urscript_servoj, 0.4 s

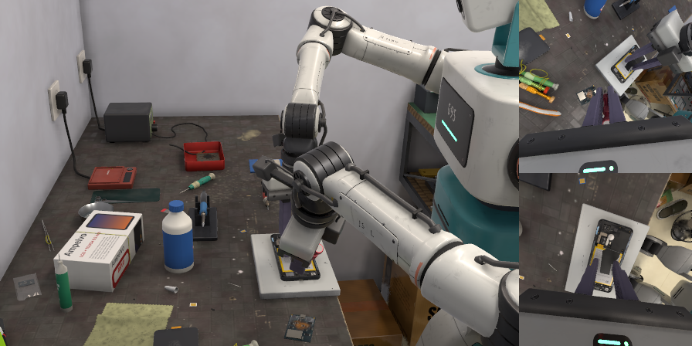R joints 108 17 -114 106 -77 68 155, 397 -41 41, 0 0 -100, -96 -29 0, 32. L joints 80 66 -74 122 106 -69 -148, 395 144 127, 7 -54 -84, -39 -79 47, 11. Torso joints 275. Base. Camera 432 973 646, 3 -91 -41, -100 -4 1
servoj([1.8864, 0.3032, -1.9869, 1.8422, -1.3493, 1.1926, 2.7095]) # right
rq_move(192) # right
servoj([1.4018, 1.1491, -1.2867, 2.1288, 1.8472, -1.2098, -2.5810]) # left
rq_move(233) # left
set_torso([0.275])
set_base([0.000, 0.000, 0.0000])

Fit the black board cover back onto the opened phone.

servoj([1.9047, 0.4405, -2.0157, 1.9143, -1.3714, 1.1979, 2.6440]) # right
rq_move(254) # right
rq_move(255) # left
set_base([0.000, 0.000, -0.0003])
